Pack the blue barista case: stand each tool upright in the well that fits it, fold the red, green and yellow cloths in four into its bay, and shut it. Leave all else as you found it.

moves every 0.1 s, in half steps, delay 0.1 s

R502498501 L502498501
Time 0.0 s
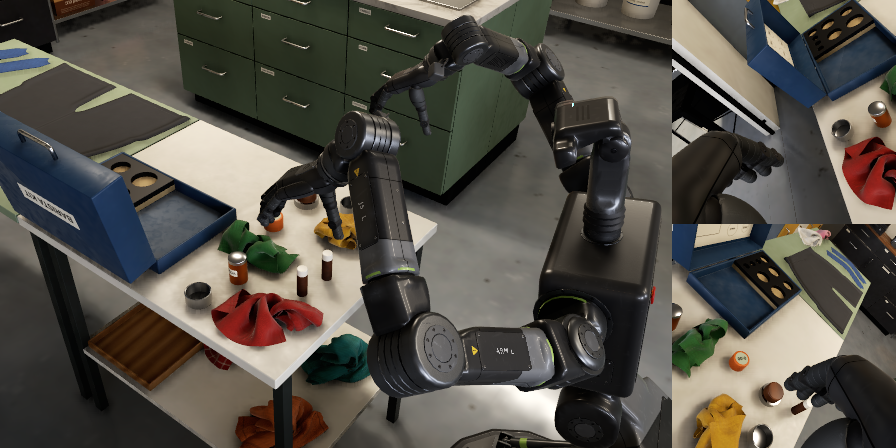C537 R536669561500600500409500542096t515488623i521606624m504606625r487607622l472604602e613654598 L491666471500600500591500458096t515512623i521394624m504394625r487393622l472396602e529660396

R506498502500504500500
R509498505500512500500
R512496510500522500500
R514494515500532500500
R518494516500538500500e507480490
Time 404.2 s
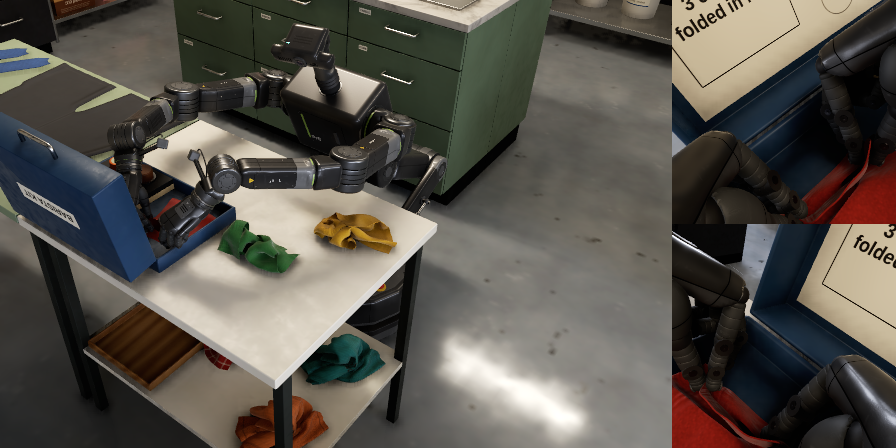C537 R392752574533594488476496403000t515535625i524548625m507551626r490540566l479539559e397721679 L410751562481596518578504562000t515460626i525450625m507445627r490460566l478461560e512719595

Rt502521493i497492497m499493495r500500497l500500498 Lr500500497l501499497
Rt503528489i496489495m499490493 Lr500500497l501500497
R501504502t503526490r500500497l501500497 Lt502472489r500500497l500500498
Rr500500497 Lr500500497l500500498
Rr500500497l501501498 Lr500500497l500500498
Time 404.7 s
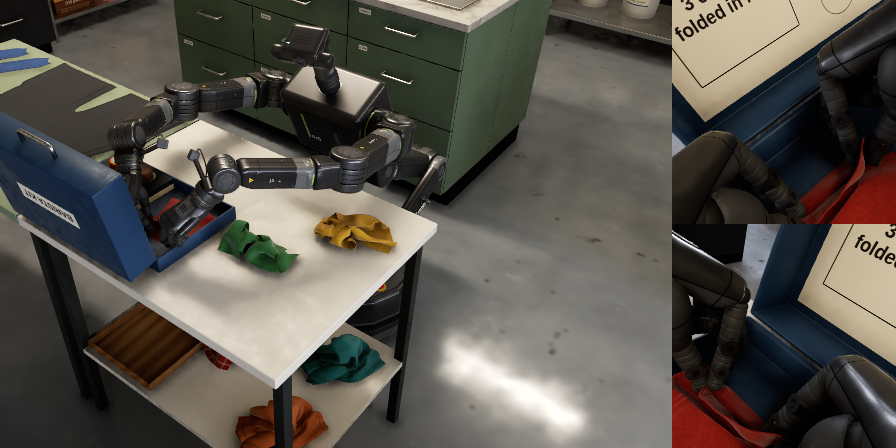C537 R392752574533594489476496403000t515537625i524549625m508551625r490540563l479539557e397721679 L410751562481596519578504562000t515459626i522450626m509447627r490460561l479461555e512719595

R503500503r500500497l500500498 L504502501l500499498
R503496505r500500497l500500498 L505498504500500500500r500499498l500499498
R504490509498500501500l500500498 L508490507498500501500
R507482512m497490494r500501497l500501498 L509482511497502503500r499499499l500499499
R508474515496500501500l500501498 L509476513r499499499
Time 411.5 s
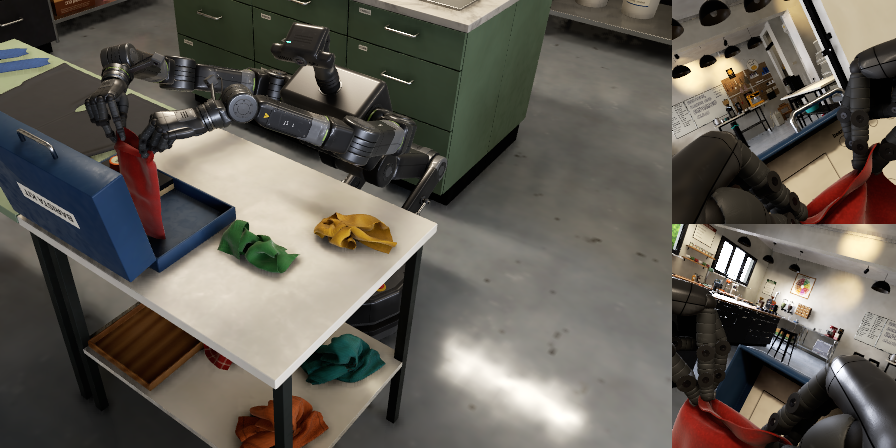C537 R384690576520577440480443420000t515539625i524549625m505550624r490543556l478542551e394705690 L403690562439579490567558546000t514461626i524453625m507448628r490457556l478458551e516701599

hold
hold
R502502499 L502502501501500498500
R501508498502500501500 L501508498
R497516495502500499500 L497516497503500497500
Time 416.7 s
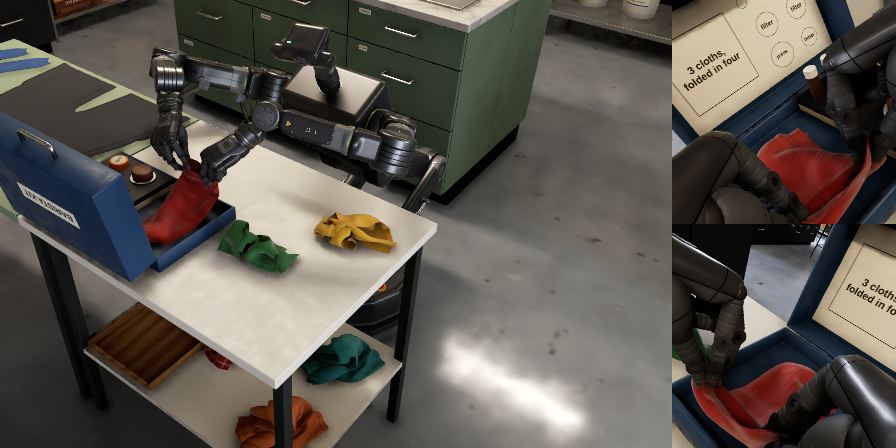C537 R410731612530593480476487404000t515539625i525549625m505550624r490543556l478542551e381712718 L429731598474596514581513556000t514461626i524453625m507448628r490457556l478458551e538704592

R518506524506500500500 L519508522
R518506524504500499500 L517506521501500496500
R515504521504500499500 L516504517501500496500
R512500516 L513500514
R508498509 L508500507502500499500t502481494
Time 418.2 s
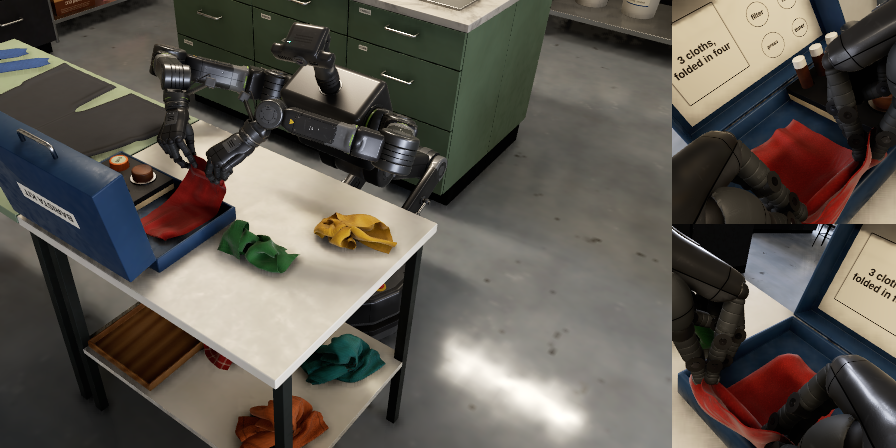C537 R412732615529594484475491403000t516539625i525549625m505550624r490543556l478542551e381711720 L431732601477596517582509556000t515460626i524453625m508448628r490457556l478458551e540704592

R475478464497506510500 L476480462500504506500t502478492i497507497m497512493
R475478464497506510500e513484470 L475478464500502506500t502483495i497505498m499510495
R475478464497506510500e515480471 L475480464500502506500t502481494i497507497m501511494
R477486464500506508500 L477486466503502505500t502483495i498506498m500510495
R480500469500506506500 L480500469
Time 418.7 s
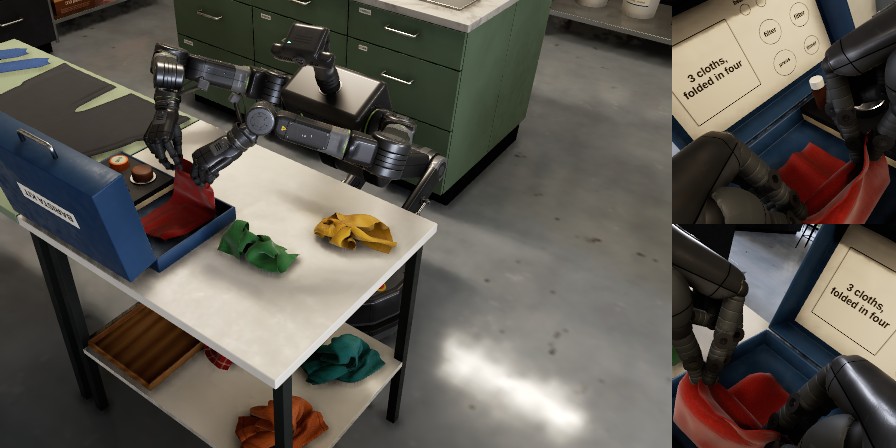C537 R405727605521596481471487405000t516539625i525549625m505550624r490543556l478542551e384707713 L424727591473594519583513554000t515459626i524452625m508448628r490457556l478458551e535706591

R483516472501506504500 L481516474501502502500
R484524475501504502500 L482524476502502501500e482516499
R484526477501502502500 L484526477
R483526479503502503500 L484526477500502500500
R485526479503504503500 L484528477502502501500
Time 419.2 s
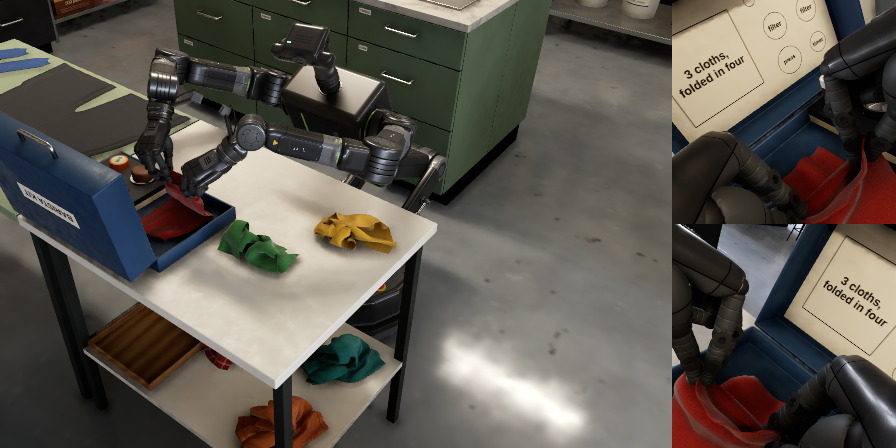C537 R400732598518597482469488406000t516539625i525549625m505550624r490543556l478542551e385707706 L419732584473594521584512553000t515459626i525452625m508447628r490457556l478458551e530709591

R486528477 L486526477
R484528477501504502500 L486526477502500499500
R484526477501504502500 L483526479502502499500
R484526477503504503500 L484526477
R486526477 L484528477
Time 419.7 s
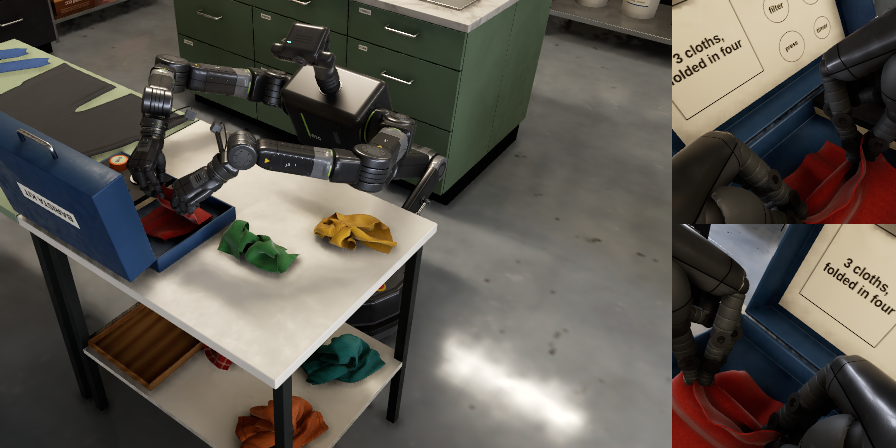C537 R396740592516597484466490407000t516539625i525549625m505550624r490543556l478542551e386710701 L414740578474594524585510551000t515459626i525452625m508447628r490457556l478458551e525715591

R486526477501502502500 L486526477502500499500
R484528477501504502500 L484526477502502499500
R485522479501504502500 L485524479
R490518485 L490520485
R494510492501502502500e508500486 L496510493500500500500
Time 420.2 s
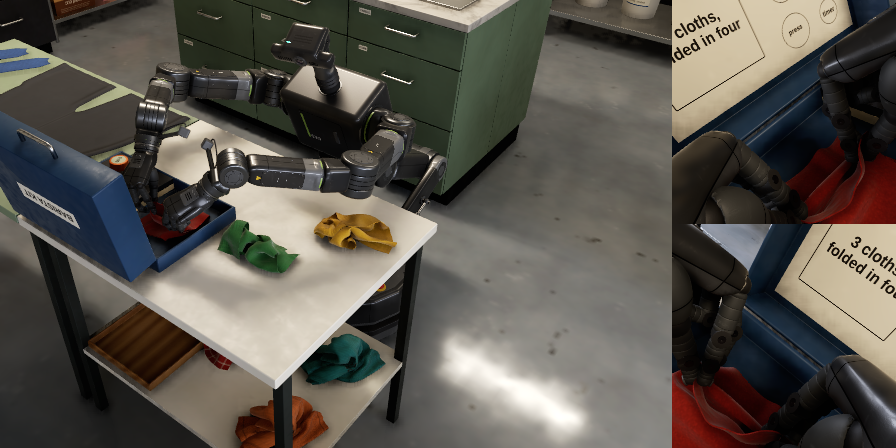C537 R392747586514598485464491407000t516539625i525549625m505550624r490543556l478542551e388714694 L410747571475594525586509550000t515459626i525452625m508447628r490457556l478458551e518720592

hold
L502498501
hold
L502498501
hold
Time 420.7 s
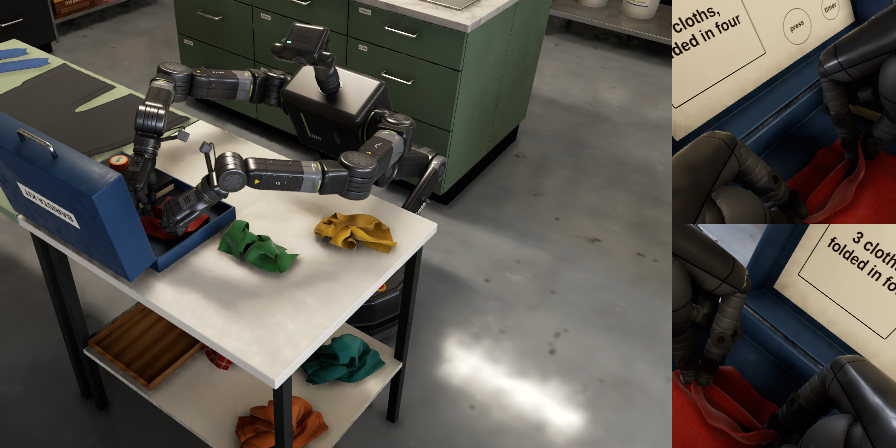C537 R391748585513598486463491408000t516539625i525549625m505550624r490543556l478542551e389713693 L410748571476594525586509550000t515459626i525452625m508447628r490457556l478458551e517721592

R501500498 L501498498
R499502496 L499502498
R495506494 L497504495
R495504494 L497504495
R495504494 L497504495
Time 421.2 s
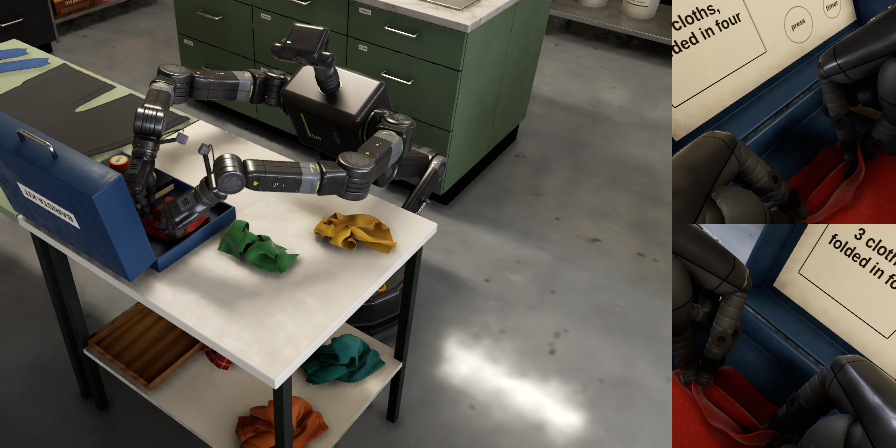C537 R390749584513598486463491408000t516539625i525549625m505550624r490543556l478542551e390714692 L409749569476594525586509550000t515459626i525452625m508447628r490457556l478458551e516722593

R497504495 L499504496
L501502498
hold
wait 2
R500500500 L501500498t501484495
R499500498t501514494i498494497m501497497r500499502l500499501 L499500498t500491497i499500499m498504496r500501502l500501501
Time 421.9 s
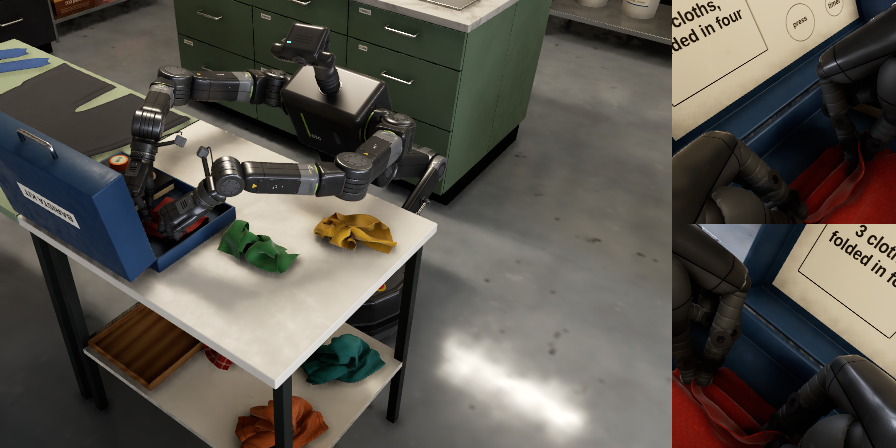C537 R389750583513598486463491408000t516539625i525549625m505550624r490543556l478542551e390715691 L408750569476594525586509550000t515459626i525452625m508447628r490457556l478458551e514722593

R497498495t500498498i500508500m502509500r500499503l501498505 L499498498t500505499i501487502m499493498r500502506l501502505
R497498497t499487500i500516501m501517501r500498508l501497506 L499498496t500515498i500483501m499485498l500501506
R499498498t499484500i499519500m500517501r500499505l501498506 L497498495t500517498i500485499m499486498l501501507
R499496498t499488501i499512500m500510501 L497498497t499515498i499490499r500500502
R499494496r500500502l500500503 L498496499t499508499m500497500r500500502
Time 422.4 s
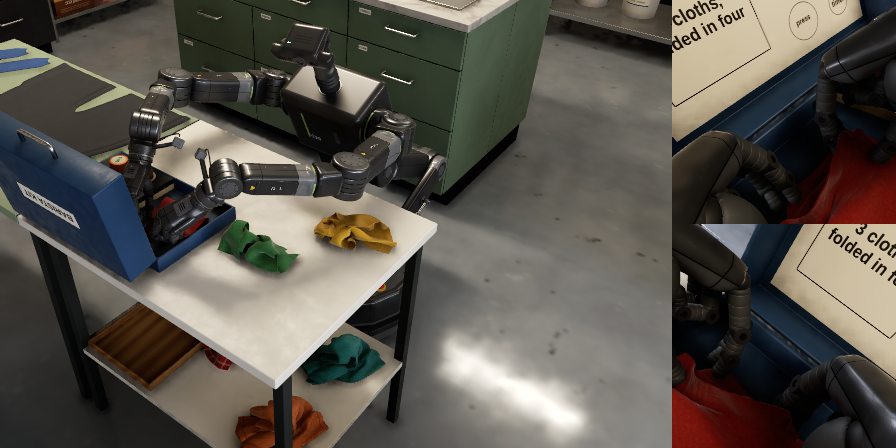C537 R388751581513598486463491407025t515527624i524567626m506567625r490541563l479539558e390715690 L407751567476594526586509550024t515472624i525435625m506433625r490459562l479460558e513723594

R499496498t500499500 L501496498t500501500r500500502
R499498498i500499500r500500502 L499496498t500498501r500500502
R499498496r500500502 L499498498r500500502
R497496495 L497498497r500500502
R498496493r500499501 L497498495
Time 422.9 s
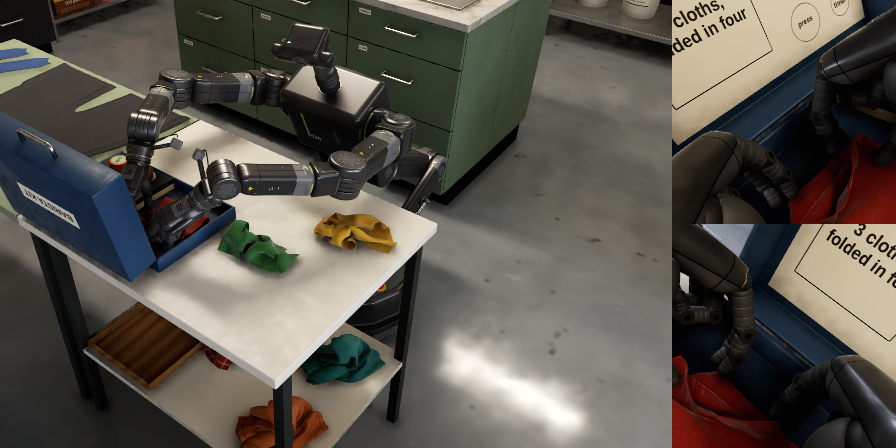C537 R387750580513598486463491407028t515525624i524568626m506569625r490541566l478539560e391716688 L406750566476594525586509550029t515475624i524431625m506431625r490460565l479461559e511723595

R496496493 L496498493
R495498490 L495498490
R492498491 L495496490
R493498490 L495496490
R495498490 L494496492
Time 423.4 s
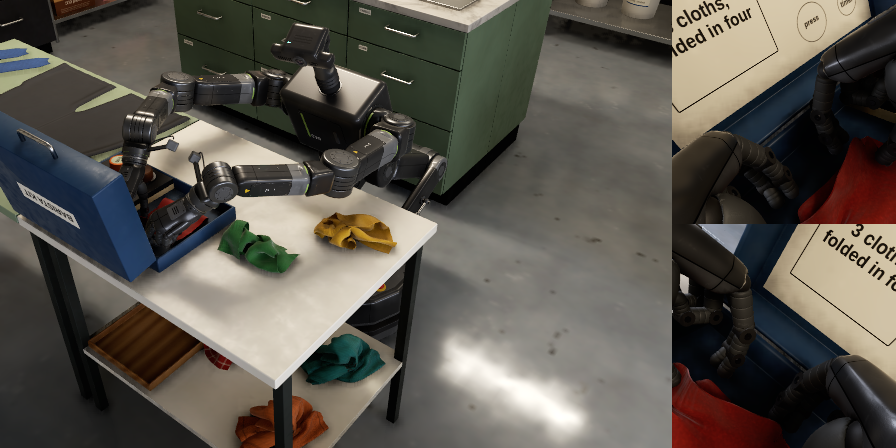C537 R386750577513598486463491407028t515525624i524568626m506569625r490540566l478539560e393716686 L404750563476594526586509550029t515475624i524431625m506431625r490460566l479461560e506723597

R495498490 L495498490
R494498492 L494498492
R496498493 L495498494
R497498497 L501498498
R500496500
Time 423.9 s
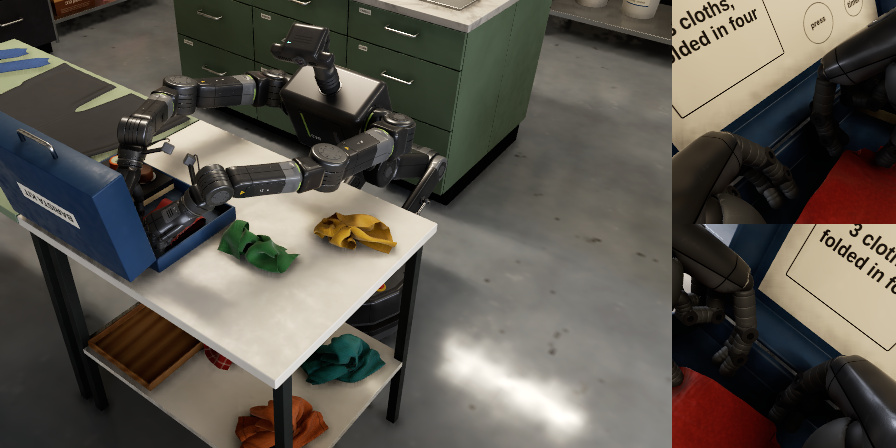C537 R384750575513598486463491407028t515525624i524568626m506569625r490540566l478539560e395717682 L402750560476594526586509550029t515475624i524431625m506431625r490460566l479461560e499723602

hold
hold
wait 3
R502492501 L505492504
R502484501 L503484503
R502474501 L503476503
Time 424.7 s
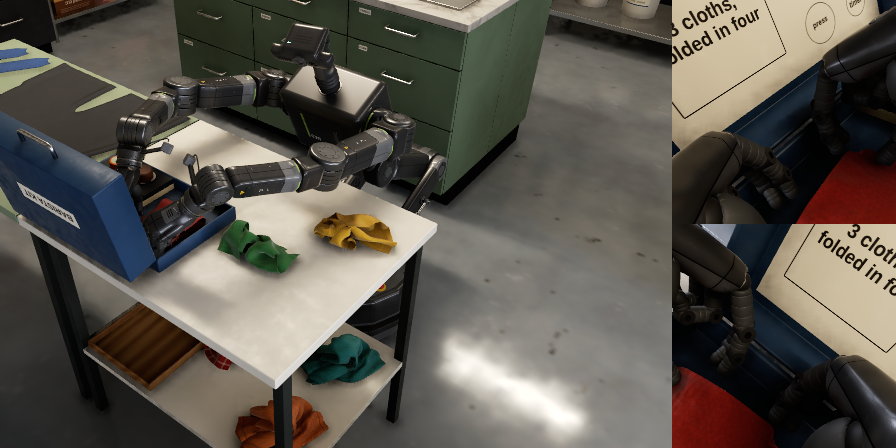C537 R383750574513598486463491408028t515525624i524568626m506569625r490540566l478539560e396717681 L402750560476594525586509551029t515475624i524431625m506431625r490460566l479461560e498722603

R502466501 L505470506
R505456506 L510458509
R507446512 L515446513e485472523
R510438517 L519438514e499470510
R511436518 L520436518e511472499
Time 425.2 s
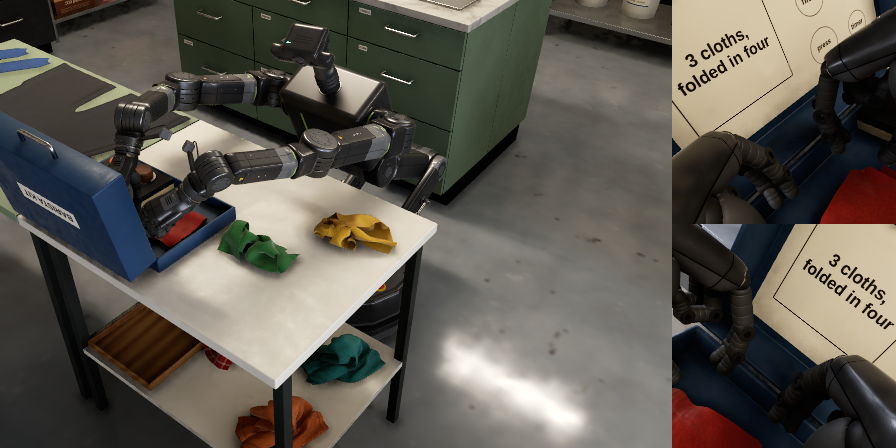C537 R384739575513598486463491408028t515525624i524568626m506569625r490540566l478539560e398714681 L403740560475594526586509550029t515475624i524431625m506431625r490460566l479461560e493716609

R513436518 L522438517e513474498
R514438517 L522440517e501474511
R510448515 L518452516e493478519
R507462512 L514464515e497484512
R506480508 L510482509
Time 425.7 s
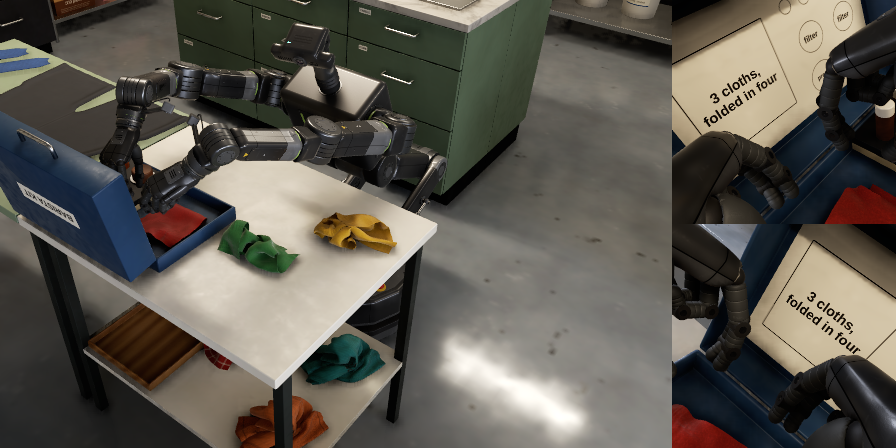C537 R386725579513598486463491408028t515525624i524568626m506569625r490540566l478539560e400706682 L406725563476594526586509550029t515475624i524431625m506431625r490460566l479461560e494708611

L509492505
hold
hold
hold
hold
R510490509499502502500t500497501i500503500m500503500 L524488503496502499500t500503500i500497500m500497500
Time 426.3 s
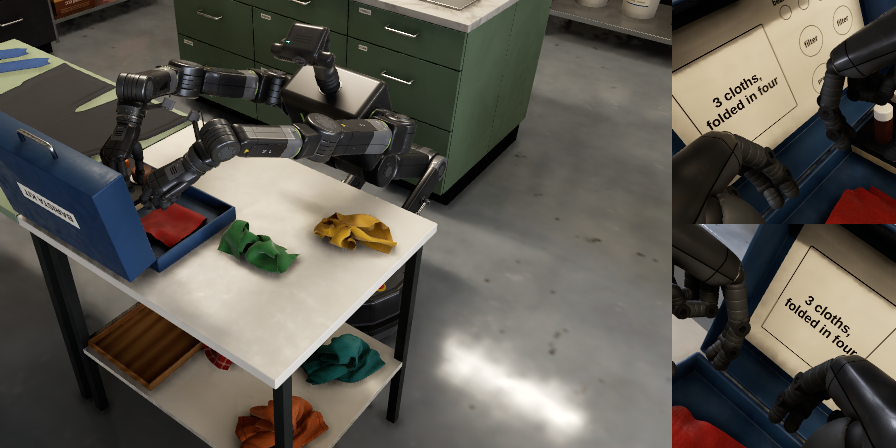C537 R386724579513598486463491408028t515525624i524568626m506569625r490540566l478539560e400705683 L406724563476594525586509550029t515475624i524431625m506431625r490460566l479461560e494707612

R521484514499506504500 L545478503493504496500e576498439
R535474523498512508500t500498500m500502500e492474529 L572464502487506494500m500498500e593480437
R544470527497514510500e495466532 L586454504486508492500
R549472527495516509500 L597456497485510494500
R553486519498518508500 L597472489487510494500
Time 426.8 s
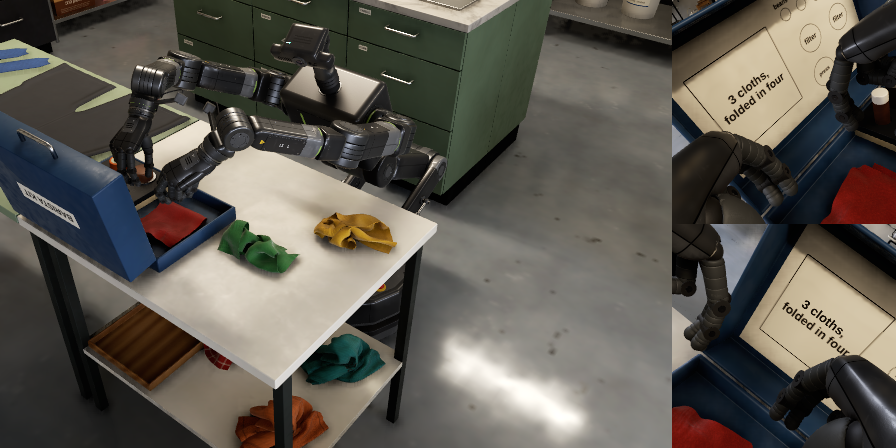C537 R392719583507598483457488410034t515523624i524571626m506572626r490540566l478539560e398700689 L419717563480596519588509547034t515478624i524429625m506429625r490460566l479461560e513703600

R556498508500520508500 L598490477489512495500
R560498503500520508500 L600494473491512495500
R562500501500518508500 L600496471490514497500
R560500503500518508500 L600496473490514497500e568512482
R560502503500520508500e537476480 L600496473490514497500e567510490
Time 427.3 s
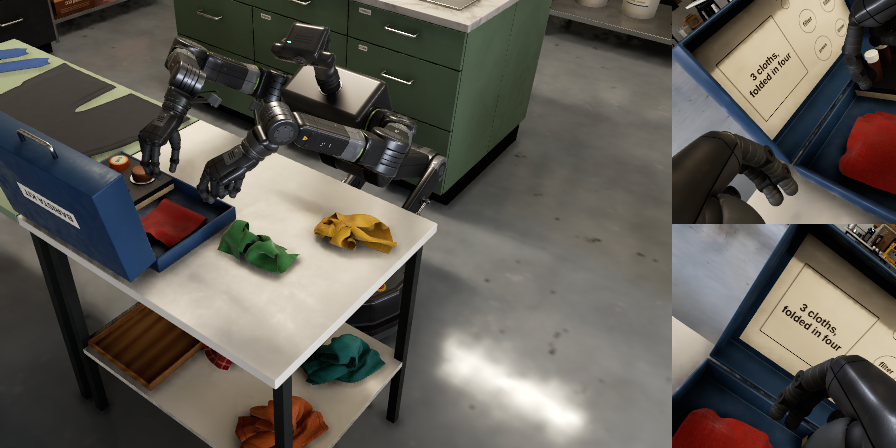C537 R405718585497598481444483419034t515522624i524571626m506572626r490540566l478539560e402693690 L444714557486598510593510537034t515478624i524429625m506429625r490460566l479461560e535704592

R560502503498520506500e542474479 L598498472493512496500e563510491
R562500503498520508500 L600496471490512497500e559510492
R559502505500518508500 L598498472490512497500e556514495
R558502502500518508500e542496464 L598498472491514495500e551512498
R556504502500518506500e539506459 L595498473493514496500
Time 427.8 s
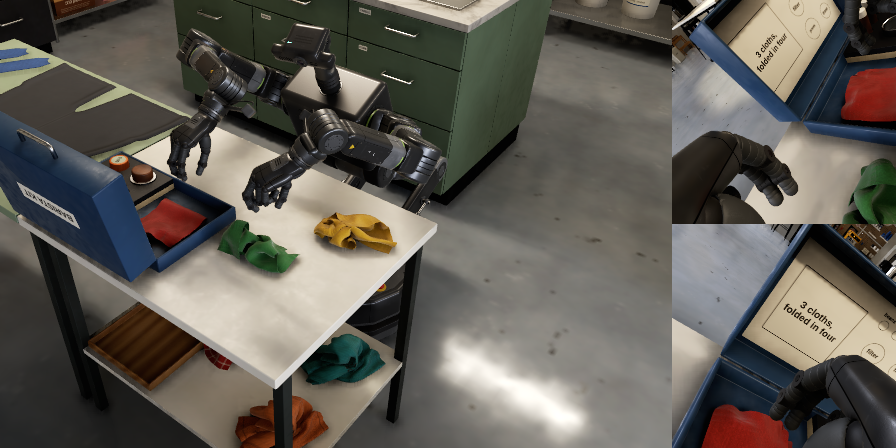C537 R421719586487597482432477430034t515522624i524571626m506572626r490540566l478539560e412686685 L470714549489599503596510525034t515478624i524429625m506429625r490460566l479461560e553707590

R545502503501516504500e535506464 L577496479492510498500
R532500503501512504500 L556498485494506498500
R517498505 L529496494497504497500
hold
R499498504
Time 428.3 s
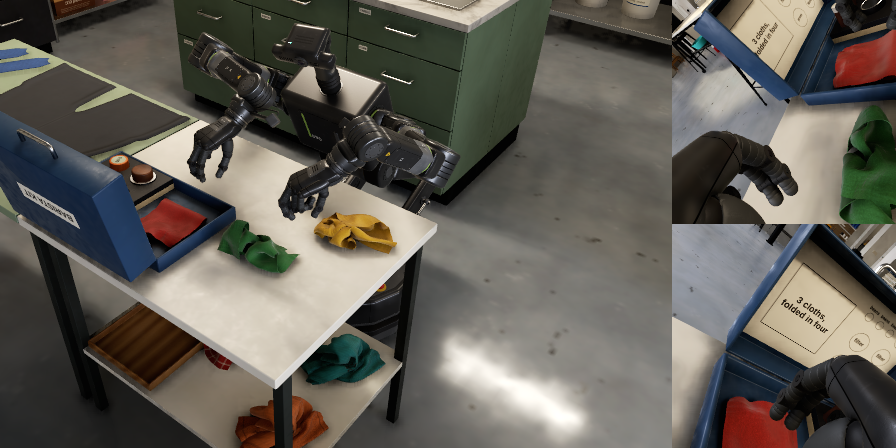C537 R431720586480597484425474439034t515522624i524571626m506572626r490540566l478539560e420686679 L488714543491600499598509517034t515478624i524429625m506429625r490460566l479461560e563709590

hold
hold
hold
hold
hold
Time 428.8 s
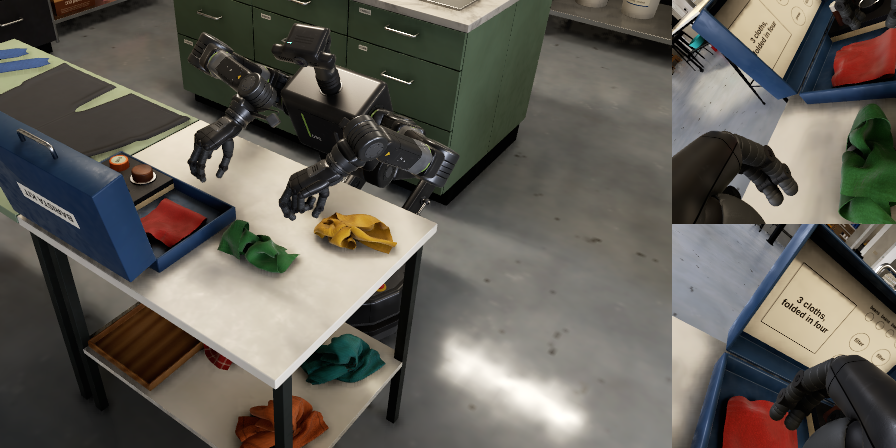C537 R431720586480597484425474438034t515522624i524571626m506572626r490540566l478539560e420686679 L488714543491600499598509516034t515478624i524429625m506429625r490460566l479461560e562709590

L496496505
hold
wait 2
B500501500
B498507500
L501498502 B495520500
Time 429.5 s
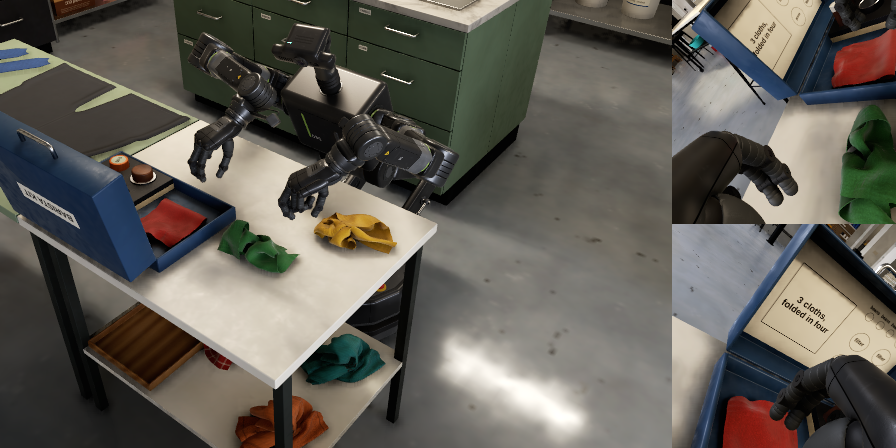C537 R431720586480597484425474438034t515522624i524571626m506572626r490540566l478539560e420686679 L487714543492600499598509516034t515478624i524429625m506429625r490460566l479461560e562709590

R504496501 B492534500
B489546500
B487553500
B486556500
B487555500
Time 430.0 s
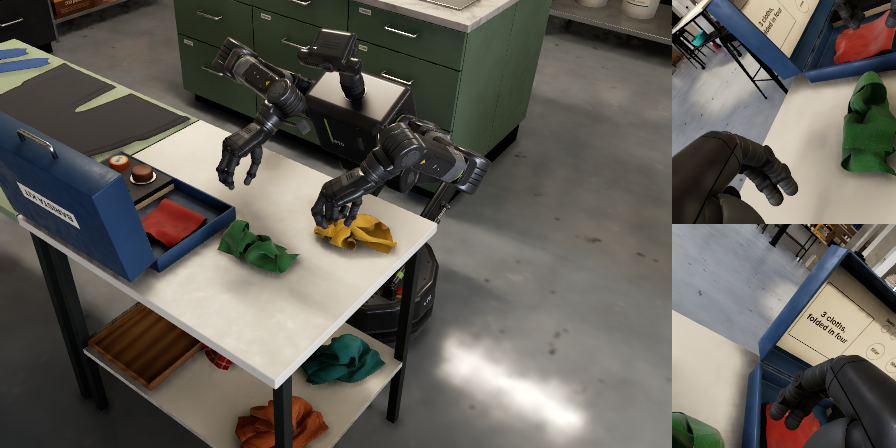C537 R451720577480597484426474438034t515522624i524571626m506572626r490540566l478539560e437686672 L508714535491600499598509516034t515478624i524429625m506429625r490460566l479461560e580709583

B488549500
B490540500
B493527500
B497513500
hold
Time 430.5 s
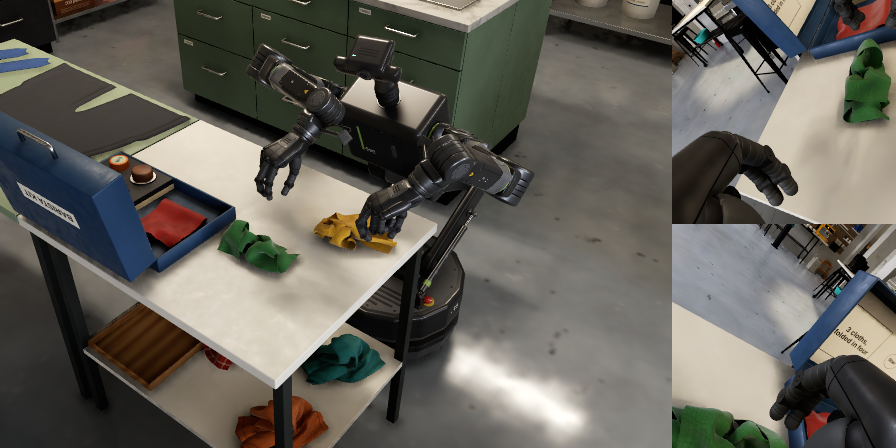C537 R471720569480597484426474438034t515522624i524571626m506572626r490540566l478539560e459686663 L528714526491600499598509516034t515478624i524429625m506429625r490460566l479461560e602709574

hold
hold
hold
hold
hold
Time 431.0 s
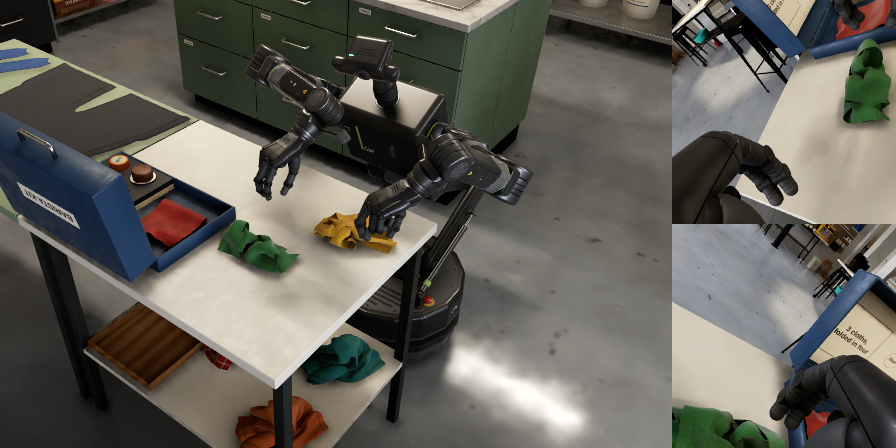C537 R471720569480597484426474438034t515522624i524571626m506572626r490540566l478539560e460686663 L527714527491600499598509516034t515478624i524429625m506429625r490460566l479461560e602709574

hold
hold
hold
hold
R499500502 L499498502
L499500502
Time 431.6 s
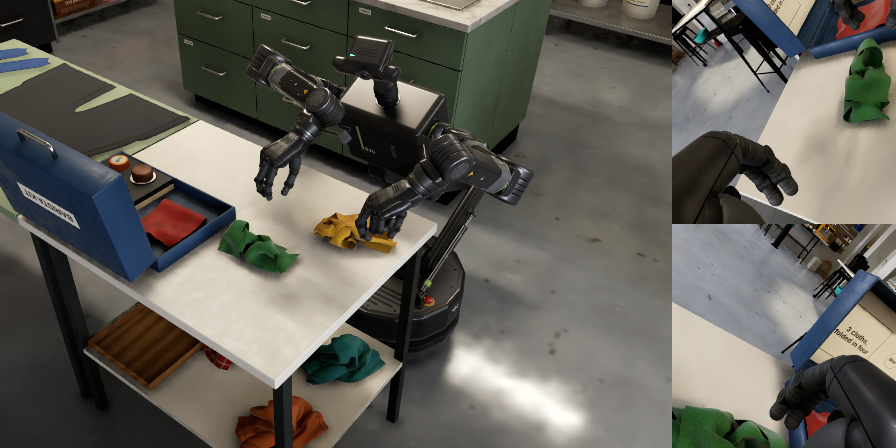C537 R471720569480597484425474438034t515522624i524571626m506572626r490540566l478539560e460686663 L527714527491600499598509516034t515478624i524429625m506429625r490460566l479461560e602709574

Re503496497 Le499494502
R499500504e504488499 L499500504e503488503
Re504482499 Le507482506
R499502504e505482497 Le505480506
Re507478498 L499502502e506476508
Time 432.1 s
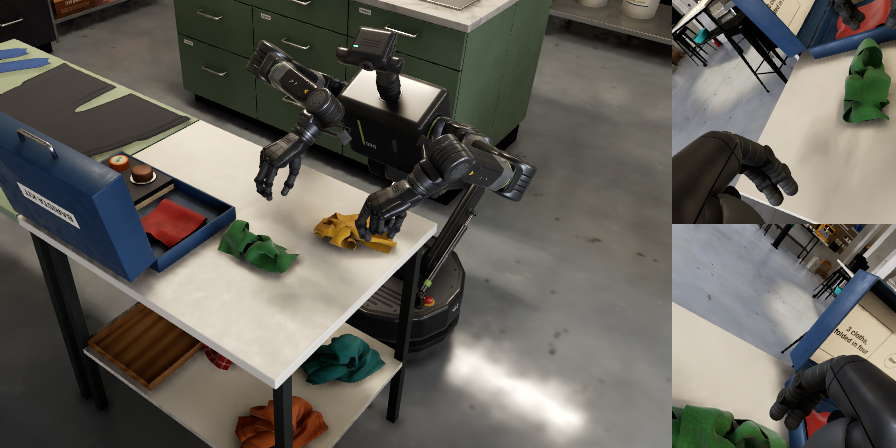C537 R471720569480597484425474438034t515522624i524571626m506572626r490540566l478539560e460683663 L527714527491600499598509516034t515478624i524429625m506429625r490460566l479461560e604707575

Re509478498 Le505474510
R499502502e509478498 Le505472510
Re511476499 L499500502e504472509
Re511476499 Le501472511
Re511476499 Le501468511
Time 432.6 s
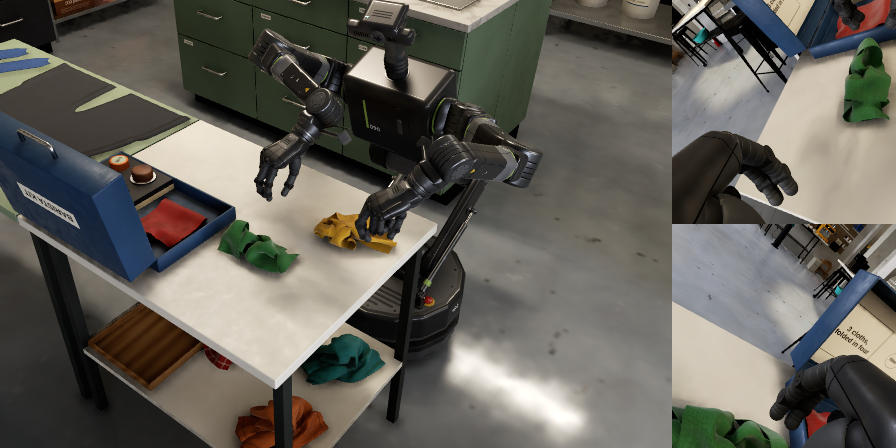C537 R471720569480597484425474438034t515522624i524571626m506572626r490540566l478539560e462676664 L527714527491600499598509516034t515478624i524429625m506429625r490460566l479461560e606699578

Re513474500 Le500466513
Re515474498 Le500466513
R499498502e515474498 L499498502e499466512
Re515478498 L499496502e497468510
R499496504e513482500 Le497476510
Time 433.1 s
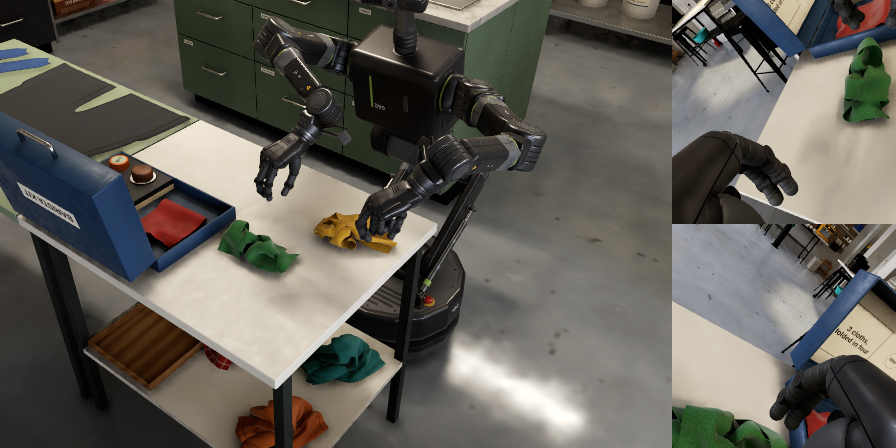C537 R471720569480597484426475438034t515522624i524571626m506572626r490540566l478539560e465669665 L527714526491600499598509516034t515478624i524429625m506429625r490460566l479461560e608691581

Re509486498 L501498504e496482505
Re509488498 L499492504e496482507
R501498504 L501496504e498486506
hold
hold
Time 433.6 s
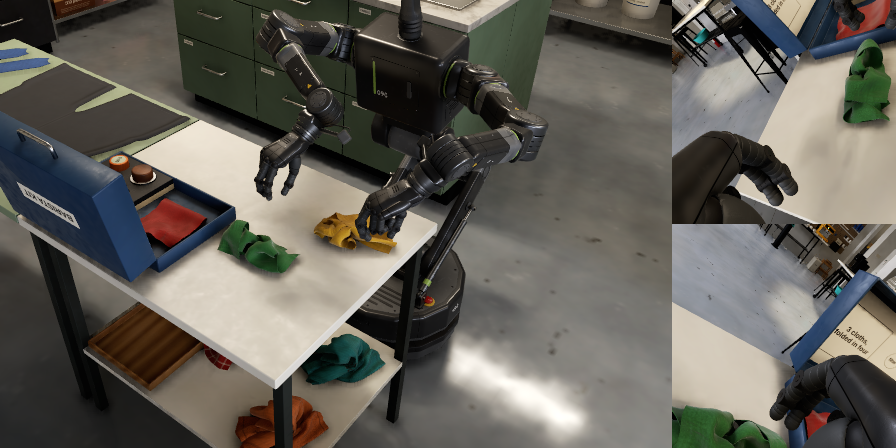C537 R471720569480597484425475438034t515522624i524571626m506572626r490540566l478539560e467664665 L527714527492600499598509516034t515478624i524429625m506429625r490460566l479461560e608685583

R499494502
hold
hold
hold
hold
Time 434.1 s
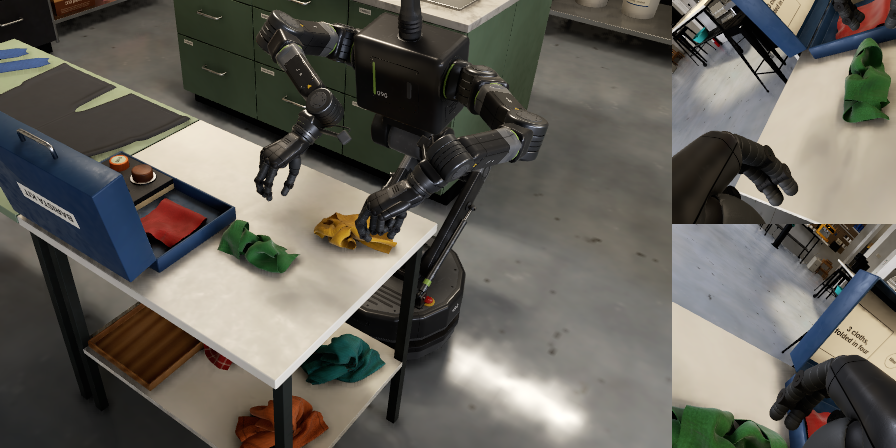C537 R471720569480597484425475438034t515522624i524571626m506572626r490540566l478539560e467665665 L527714527491600499598509516034t515478624i524429625m506429625r490460566l479461560e608685583

R504512499498502501500t500504500i500495500m500496500
R508528494496506505500t500505500i500494500m500495500
R517550486496508507500t500505500m500494500e520552466
R520562481493510508500i500498499m500498499e520578460
R523574479491512510500t501509498i499495498m500495498r500501498l501501498e524592461
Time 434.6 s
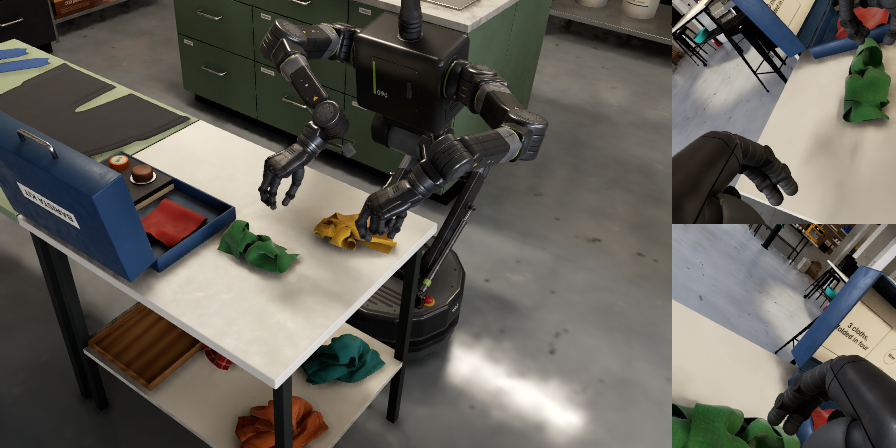C537 R473727567476596483424471442023t515527624i524565626m506566626r490540566l478539560e469669662 L527714527491600499598509516034t515478624i524429625m506429625r490460566l479461560e608685583

R520574483491512510500t500501500i500499500m500499500r500501500l501500500e529592465
R515562486493510508500t500505499i500497500m500497500r500500499l500500499e529580473
R509550490496506505500t500497501i500502501m500501501r500500501l500500501e524568482
R504540495e514556489
R497532497498502501500t500497501e507548496
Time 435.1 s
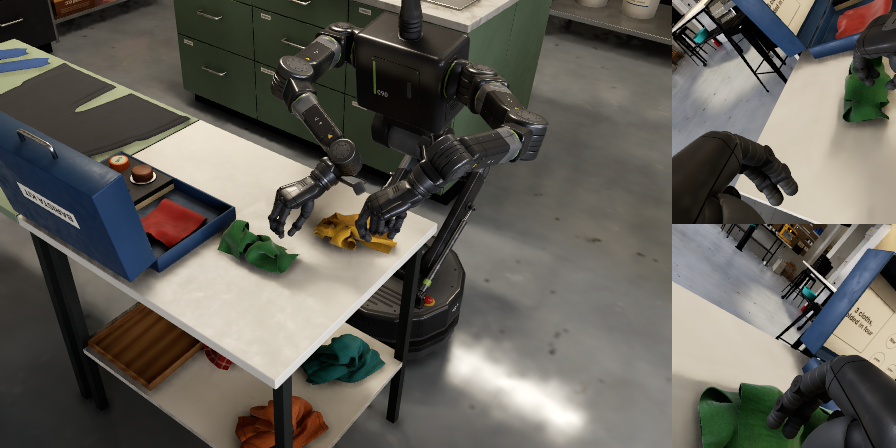C537 R476744562469593480422463450017t515531624i523563625m506564625r490540566l479539559e475690654 L527714527491600499598509516034t515478624i524429625m506429625r490460566l479461560e608684583

R494530498m500501500e505548497
R494526498e504542499
R496522501e504536501
R498516501e504526501
hold
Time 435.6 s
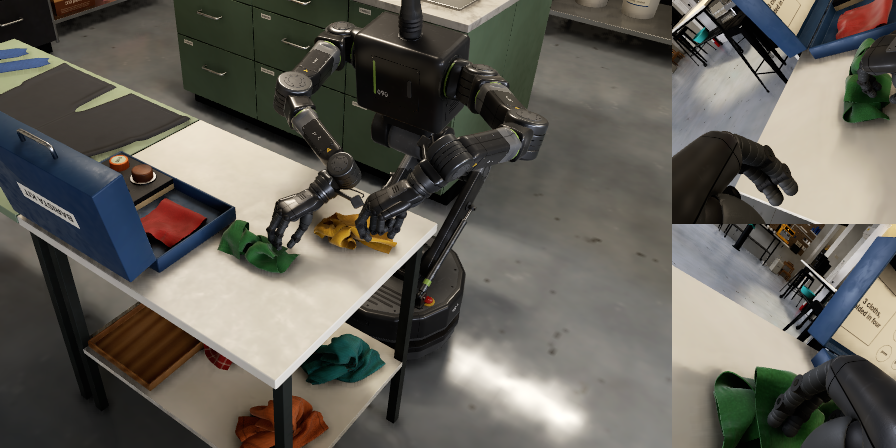C537 R476751561468593480421462451020t515529625i523564625m506565625r490541566l479539560e476701654 L527714527491600499598509516034t515478624i524429625m506429625r490460566l479461560e608684583

hold
R499496502
hold
R499498504
hold
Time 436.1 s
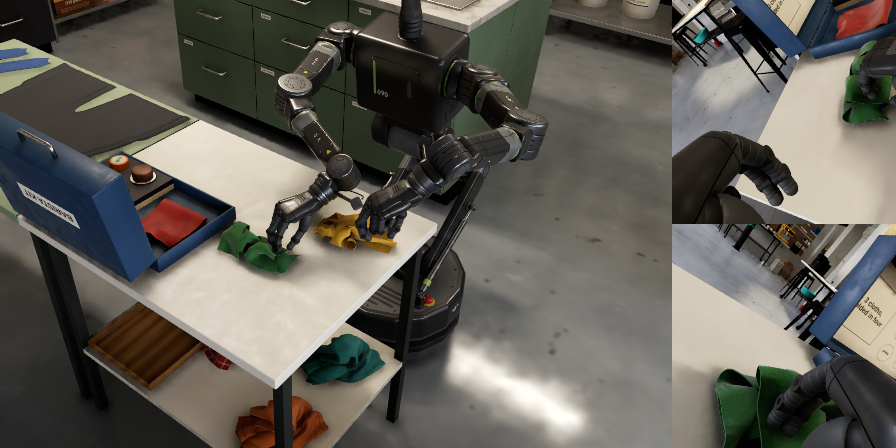C537 R475752561468593480422462451020t515529625i523564625m506565625r490541566l479539560e476702654 L527714527491600499598509516034t515478624i524429625m506429625r490460566l479461560e608684583

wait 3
R498498501
R496500501e504514499
R496500501e504518501
R496500501e504516501
R496498501e504510499
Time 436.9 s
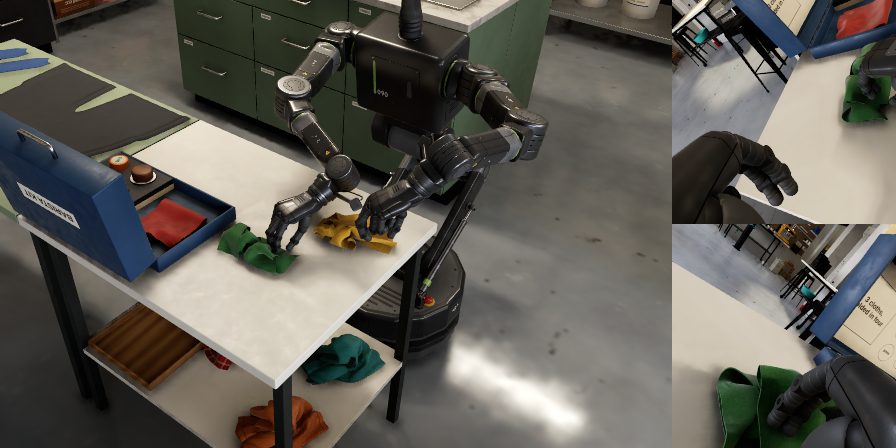C537 R475753561468593480421462451020t515529625i523564625m506565625r490541566l479539560e476704654 L527714527491600499598509516034t515478624i524429625m506429625r490460566l479461560e608684583

hold
hold
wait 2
R499498502t500506500i500495500m500495500
R498500501e504512499
R496502499t500506500i500495500m500495500e506518500
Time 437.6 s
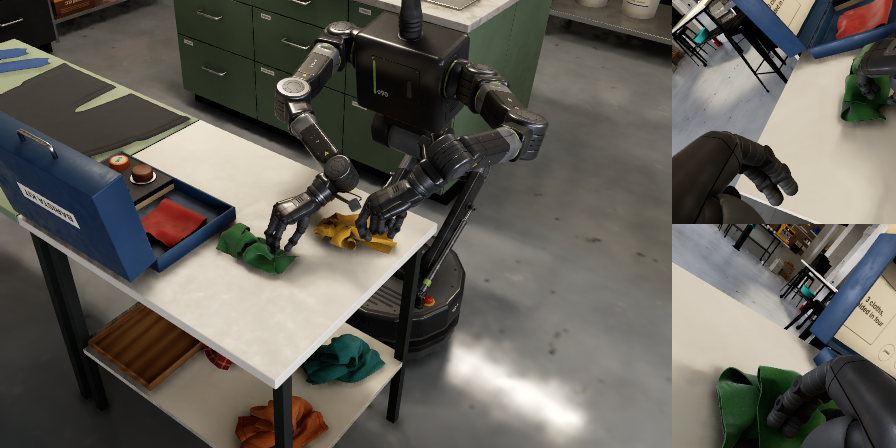C537 R474753560468593480422462451015t515532625i523562626m506562625r490541566l479539560e476705655 L527714527491600499598509516034t515478624i524429625m506429625r490460566l479461560e608684583

R494502500t500505500i500495500m500495500e506516500
R496500501t500505500i500495500m500495500e506508500
Rt500505500i500494500m500495500e504504499
Rt500505500i500494500m500495500
Rt500506499i500494499m500495500
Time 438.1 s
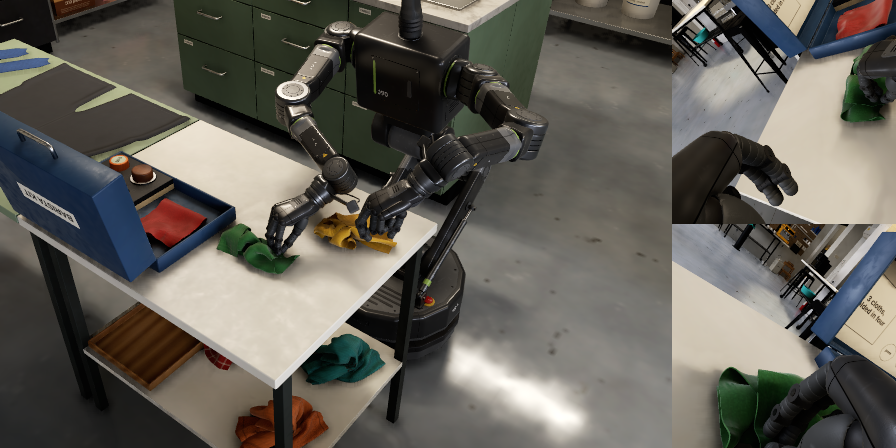C537 R473754560468593480421462451000t515540625i524554626m506554625r490541566l479539560e476708655 L527714527491600499598509516034t515478624i524429625m506429625r490460566l479461560e608684583

Rt500506499i500493498m500495500
Rt500506500m500494500
hold
Rt501509496i498495498m499495497r500500499l500500499
Rt501520492i496490496m498489494r500500497l501500497
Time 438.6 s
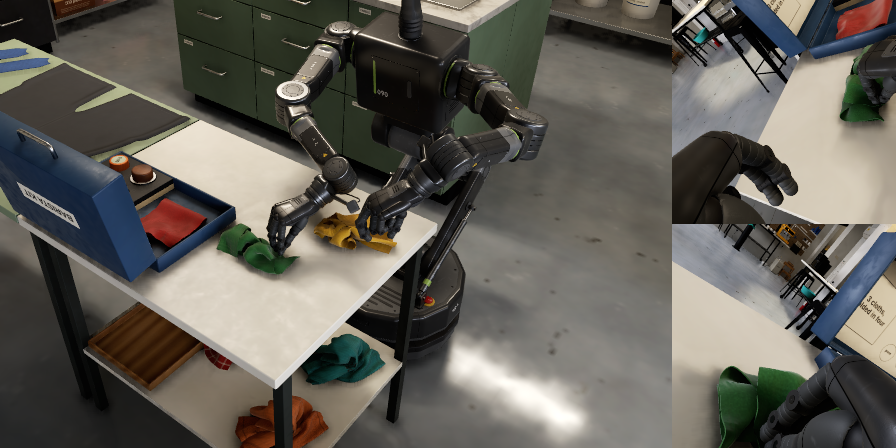C537 R473753560468593480422462451000t515542626i525550625m507550627r490541566l479539560e476708655 L527714527491600499598509516034t515478624i524429625m506429625r490460566l479461560e608684583

Rt502526489i495487494m498487492
Ri496488495m499487493r500500497l501501497
Rr500500497
Rl500500498
Rr500500497l500500498
